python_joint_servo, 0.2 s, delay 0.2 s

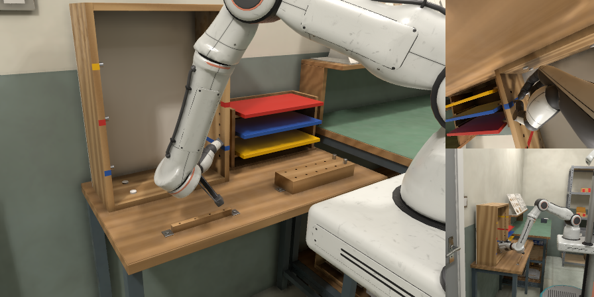R joints -30 62 97 -134 87 5, 704 46 111, 40 -88 25, 78 19 -60, 0, tips 23 54 154, 26 80 157, 10 64 89, -14 61 80, -32 59 72. Torso joints 515. Base. Camera -181 561 480, 80 -49 -35, -52 -85 0
arm.servo_j([-0.518, 1.080, 1.698, -2.346, 1.518, 0.091])
arm.gripper.move(0.000)
arm.move_thumb(0.023, 0.054, 0.154)
arm.move_index(0.026, 0.080, 0.157)
arm.move_middle(0.010, 0.064, 0.089)
arm.move_ring(-0.014, 0.061, 0.080)
arm.move_little(-0.032, 0.059, 0.072)
torso.move(0.515)
base.move(0.000, 0.000, 0.000)

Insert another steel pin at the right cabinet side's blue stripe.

arm.servo_j([-0.497, 1.072, 1.720, -2.366, 1.518, 0.106])
arm.move_thumb(0.028, 0.080, 0.139)
arm.move_index(0.032, 0.055, 0.141)
arm.move_little(-0.030, 0.059, 0.073)
